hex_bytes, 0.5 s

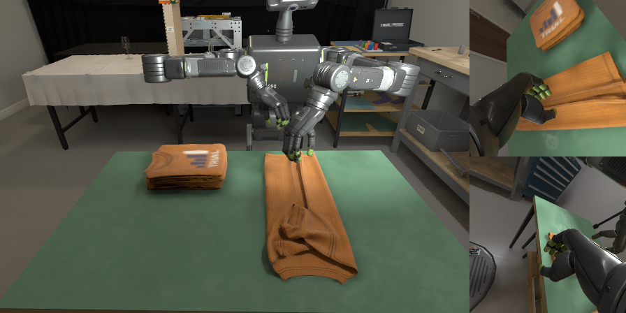R 141 416 939, 5 100 0, 86 -5 -51, 31, tips 14 24 124, 21 70 125, 4 70 125, -13 71 122, -28 73 110. L 183 406 694, 21 97 -11, 95 -18 25, 31, tips 15 -24 125, 21 -70 125, 4 -70 125, -12 -71 122, -28 -72 109. Base. Camera 510, -1 51 86, 100 2 0

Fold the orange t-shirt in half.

65D7E380F799833A8AAB98008008008008008008008008008008008008008008008EDA4084091B9674E4AC4800800800800800800800800800800800800800800800800800800
